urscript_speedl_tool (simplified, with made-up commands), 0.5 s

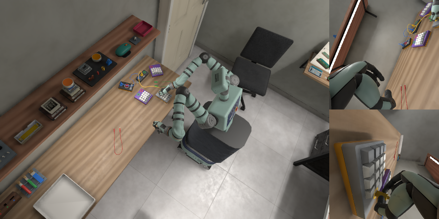R 129 1494 953, -65 67 36, -53 -6 -85, 3, tips 15 28 91, 15 48 92, 5 38 52. L 86 1292 517, -45 89 1, 62 33 -71, 14, tips 14 -21 90, 14 -58 91, 5 -36 62. Base. Camera 1533, 10 88 46, 99 -12 0

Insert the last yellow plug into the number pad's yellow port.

right: speedl(in_tool([-0.006, 0.001, -0.008, 0.00, 0.00, 0.00]), a=5)
right: rq_move(231)
right: set_thumb([-0.004, -0.038, 0.016])
right: set_index([-0.006, 0.032, 0.018])
right: set_middle([0.000, 0.000, 0.000])
left: speedl(in_tool([0.000, 0.000, 0.000, 0.00, 0.00, 0.00]), a=5)
left: rq_move(210)
left: set_thumb([0.000, 0.000, 0.000])
left: set_index([0.000, 0.000, 0.000])
left: set_middle([0.000, 0.000, 0.000])
set_base([0.000, 0.000, 0.000])
